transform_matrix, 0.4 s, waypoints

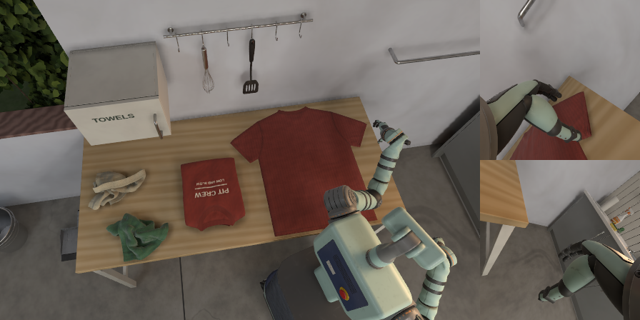R 446 -39 864, 0 -1 -100, 91 41 0, 69, tips 13 -1 105, 18 80 105, 3 81 105. L 503 513 956, 3 16 -99, -33 -93 -16, 70, tips 13 1 105, 18 -81 105, 4 -83 105. Base. Camera -452 -32 2335, 18 43 -89, 92 -38 0
right matrix: -0.414 0.910 0.000 0.446 0.910 0.414 -0.006 -0.039 -0.005 -0.003 -1.000 0.864; gripper: 0.069; thumb: 0.013 -0.001 0.105; index: 0.018 0.080 0.105; middle: 0.003 0.081 0.105
left matrix: 0.943 -0.332 0.029 0.503 -0.332 -0.930 0.161 0.513 -0.026 -0.161 -0.987 0.956; gripper: 0.070; thumb: 0.013 0.001 0.105; index: 0.018 -0.081 0.105; middle: 0.004 -0.083 0.105
base: 0.000 0.000 0.000

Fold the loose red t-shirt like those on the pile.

right matrix: -0.641 0.768 -0.008 0.421 0.768 0.641 0.001 0.031 0.005 -0.005 -1.000 0.876; gripper: 0.059; thumb: 0.013 0.004 0.105; index: 0.018 0.074 0.105; middle: 0.003 0.075 0.105
left matrix: 0.880 -0.475 0.026 0.518 -0.475 -0.874 0.105 0.553 -0.027 -0.104 -0.994 0.929; gripper: 0.048; thumb: 0.013 -0.019 0.105; index: 0.018 -0.067 0.106; middle: 0.004 -0.074 0.105
